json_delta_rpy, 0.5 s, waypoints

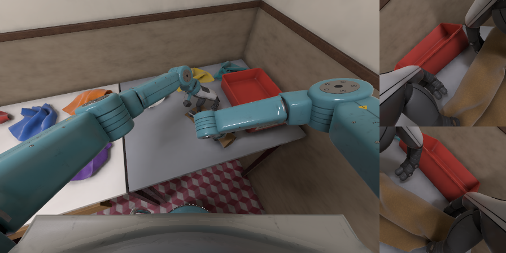R 440 -134 25, 6 -1 -100, 47 -88 4, 45, tips 15 17 125, 21 77 126, 4 77 125. L 571 -80 31, -4 -4 -100, -28 96 -3, 49, tips 15 -13 124, 21 -77 126, 4 -78 125. Base. Head 0 57. Camera 143 0 555, 54 0 -84, 0 -100 0

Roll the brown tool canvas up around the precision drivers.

{"right": {"position": {"x": 0.2, "y": 0.3, "z": 7.7}, "grip": 0.60, "thumb": {"thumb_x": 0.8, "thumb_y": -8.4, "thumb_z": 0.0}, "index": {"index_x": 0.0, "index_y": 8.6, "index_z": 0.0}, "middle": {"middle_x": 0.0, "middle_y": 7.3, "middle_z": 0.0}}, "left": {"position": {"x": -0.6, "y": 0.4, "z": 4.5}, "rotation": {"roll": -0.2, "pitch": 0.0, "yaw": -0.1}, "grip": 0.66, "thumb": {"thumb_x": 0.0, "thumb_y": 9.0, "thumb_z": -0.1}, "index": {"index_x": 0.0, "index_y": -7.5, "index_z": 0.0}, "middle": {"middle_x": 0.0, "middle_y": -6.9, "middle_z": 0.0}}, "base": {"forward": 0.1, "left": -0.1, "turn_left": 0.0}}
